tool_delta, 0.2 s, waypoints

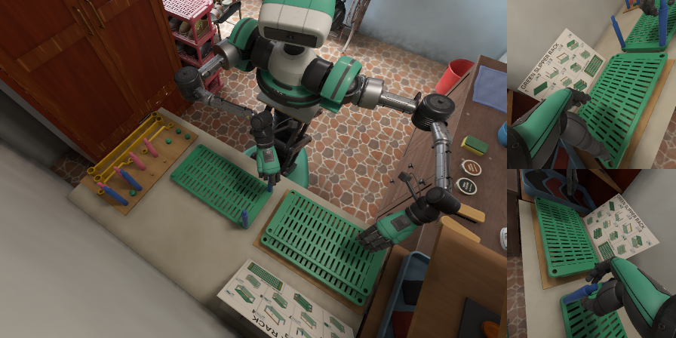R 75 823 401, 4 100 -1, 21 -2 -98, 29, tips 15 24 125, 24 69 126, 7 69 125, -10 40 65, -22 40 58. L 401 805 190, 0 100 0, 89 0 45, 96, tips 15 12 123, 21 -106 124, 4 -106 125, -13 -107 122, -28 -104 102. Base. Camera 1820, 1 89 46, 100 -1 0

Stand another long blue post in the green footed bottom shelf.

R501501457500500500500t500500500i500500500m500500500r500500500l500500500 L500500500 B500500500
